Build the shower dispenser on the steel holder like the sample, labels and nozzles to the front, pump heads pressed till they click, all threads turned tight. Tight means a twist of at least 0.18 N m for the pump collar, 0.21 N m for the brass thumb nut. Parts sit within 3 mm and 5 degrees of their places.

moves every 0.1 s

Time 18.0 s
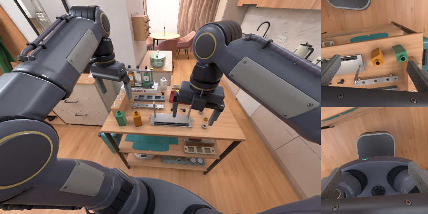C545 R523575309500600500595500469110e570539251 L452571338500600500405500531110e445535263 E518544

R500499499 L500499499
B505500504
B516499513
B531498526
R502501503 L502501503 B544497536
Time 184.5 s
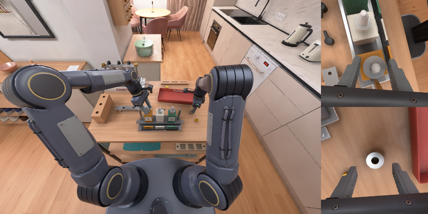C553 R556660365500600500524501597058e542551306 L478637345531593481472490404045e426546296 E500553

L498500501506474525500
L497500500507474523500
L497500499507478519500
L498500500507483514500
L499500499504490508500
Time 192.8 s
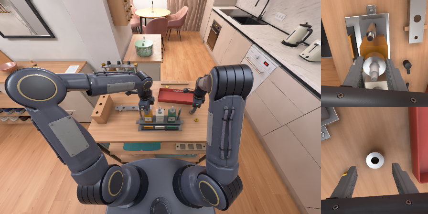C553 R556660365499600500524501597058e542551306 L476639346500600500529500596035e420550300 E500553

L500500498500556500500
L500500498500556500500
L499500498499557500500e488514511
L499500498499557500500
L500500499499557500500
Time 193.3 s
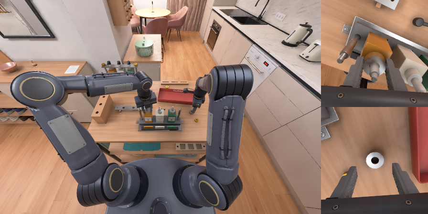C553 R556660365499600500524501597058e542551306 L476639345500600500598500522035e414556303 E500553

L500500499500557500500
L500500499500543500500
L500500499500521500500
hold
hold
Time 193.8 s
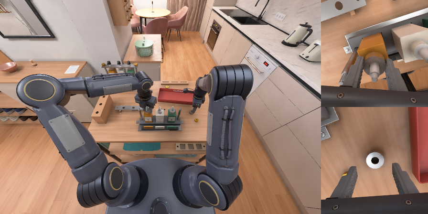C553 R556660365499600500524501597058e542551306 L476639345500600500592500461035e412560306 E500553

hold
hold
L500500499500500500510
hold
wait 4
L500499498500487500500
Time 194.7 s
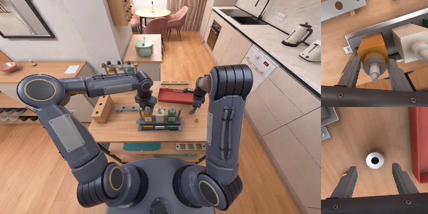C553 R556660365500600500524501597058e542551306 L476639345500600500592500461045e412560306 E500553

L500499498500464500500
L500499499500448500500e508491494
L500499499500443500500
L500499499500443500500
L500499499500441500500
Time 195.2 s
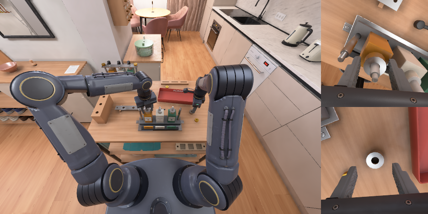C553 R556660365500600499524501597058e542551306 L476639345500600500588500547045e416554302 E500553

L500499499500442500500
L500499499500443500500
L500499499500443500500
L500500499500442501500e509494496
L500500499500442501500
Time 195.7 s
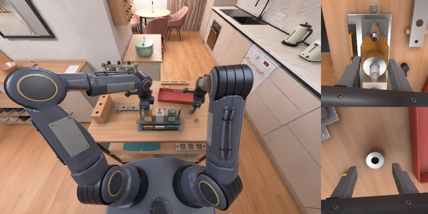C553 R556660365500600500524501597058e542551306 L476639345500600500498500600045e422549298 E500553

L500499499500442500500
L500499499500443500500
L500500499500442500500
L500499499500442500500
L500499499500442500500
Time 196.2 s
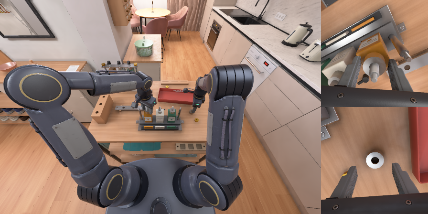C553 R556660365500600500524501597058e542551306 L476639345500600500411500545045e428545295 E500553

L500499499500442500500
L500500499500443500500
L500499499501456500460
L500499498500479500460
L499499498500494500460
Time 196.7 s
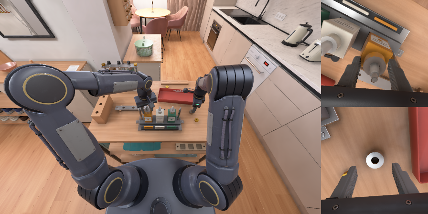C553 R556660365499600500524501597058e542551306 L476639345500600500407500463045e432543292 E500553

L500500499
L500500499500501500460
hold
L500500499500513500500
L500500499500535500500e491505507
